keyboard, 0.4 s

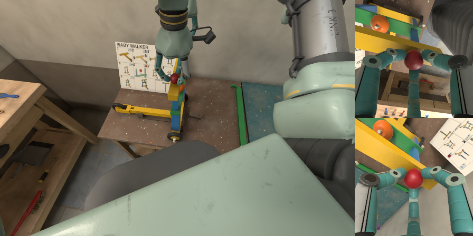R 23 298 537, 0 100 0, 4 0 100, 28, tips 0 -22 146, 19 11 146, -19 11 146. L -7 296 329, 0 100 0, 62 0 -79, 29, tips 0 23 147, 20 -11 147, -19 -11 147. Base. Camera 742, 0 86 51, 100 0 0

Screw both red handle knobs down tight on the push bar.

R> d1 f1 e22 x16 thumb 0 1 0 index -2 -1 -1 middle 1 -1 -1 L> f1 e20 x17 thumb 0 -3 -1 index -3 1 -1 middle 3 1 -2
